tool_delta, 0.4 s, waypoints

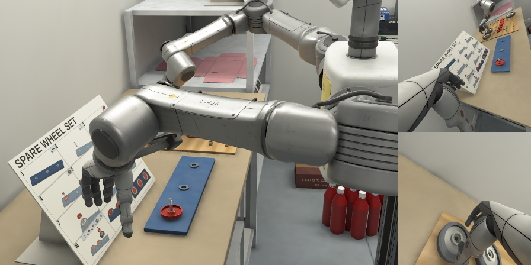R -181 637 1522, -2 100 1, -93 -2 38, 26, tips 15 22 122, 17 80 124, 7 47 80, -11 43 71. L -166 476 727, 0 100 0, 55 0 -83, 104, tips 9 10 133, 25 -112 135, 6 -113 135, -11 -113 131. Base. Camera 708, -1 41 91, 100 4 0

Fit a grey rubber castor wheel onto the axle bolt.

R500499536500500500501t500500500i500500500m500500500r500500500 L500500500 B500500500
